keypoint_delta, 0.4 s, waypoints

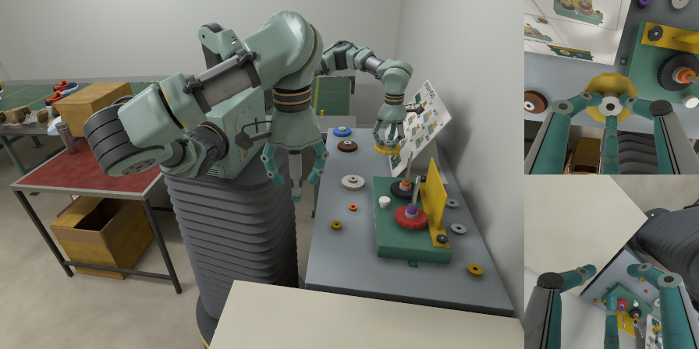R 30 333 476, 0 100 0, 6 0 100, 52, tips 0 -34 146, 30 17 146, -29 17 146. L 402 564 1022, 0 100 0, 43 0 -90, 28, tips 0 21 147, 21 -12 146, -18 -11 145. Base. Camera 736, -5 54 84, 100 10 0

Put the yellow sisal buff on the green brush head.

R499500499501501505501500496t500501500i500500500m500500500 L510401370495500513506500486t500492497i489508495m508504496 B500500500
